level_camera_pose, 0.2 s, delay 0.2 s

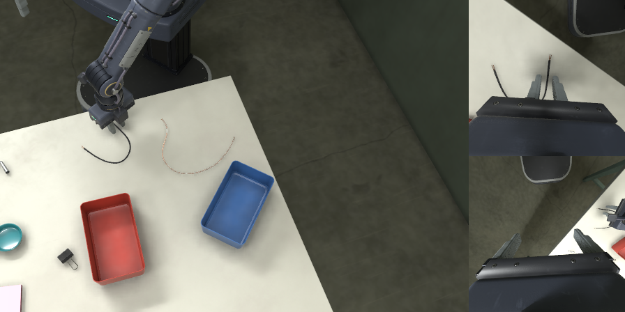R -465 938 859, 0 100 0, 85 0 -52, 110. L -217 1209 682, 0 100 0, 69 0 73, 22. Camera 1221, 8 89 44, 100 -9 0
R384735465500600500585500448110 L446802420500600500569500573022

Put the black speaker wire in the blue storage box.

L446802420500600500569500573002
